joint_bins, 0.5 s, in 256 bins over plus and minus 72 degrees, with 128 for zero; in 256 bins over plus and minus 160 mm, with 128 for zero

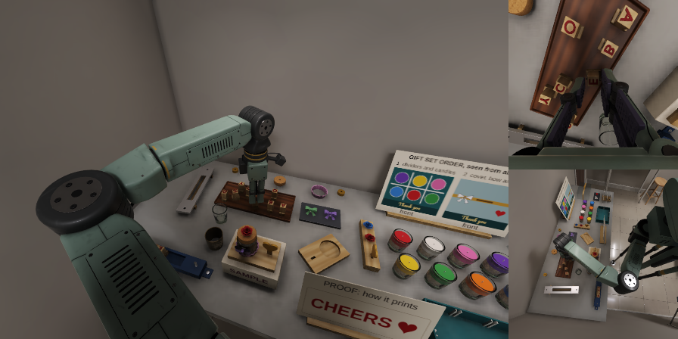R joints -74 102 86 104 77 91 32, 684 180 63, 0 0 -100, -88 -47 0, 24. Torso joints 617. Base. Camera 237 28 539, 74 26 -62, 33 -94 0

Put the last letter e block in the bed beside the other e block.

128 126 130 129 130 126 128 51 128 128 128 128
